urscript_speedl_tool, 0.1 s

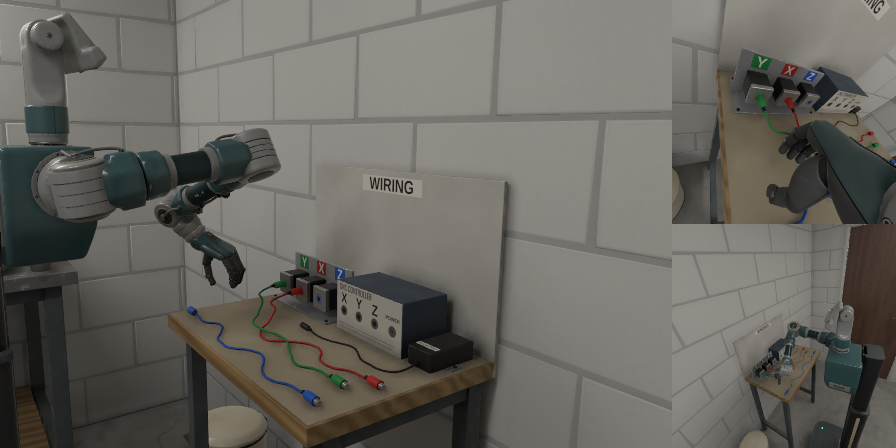R -285 377 1370, 4 99 12, 100 -3 -8, 45, tips 15 17 124, 21 76 125, 4 76 125, -12 77 122, -28 79 109. Base. Camera 459, 0 16 99, 100 -1 0

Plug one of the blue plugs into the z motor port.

speedl(in_tool([-0.050, -0.131, 0.038, 0.06, 0.07, -1.14]), a=5)
rq_move(136)
set_thumb([0.000, 0.000, 0.000])
set_index([0.000, 0.000, 0.000])
set_middle([0.000, 0.000, 0.000])
set_ring([0.000, 0.000, 0.000])
set_little([0.000, 0.000, 0.000])
set_base([0.000, 0.000, 0.00])
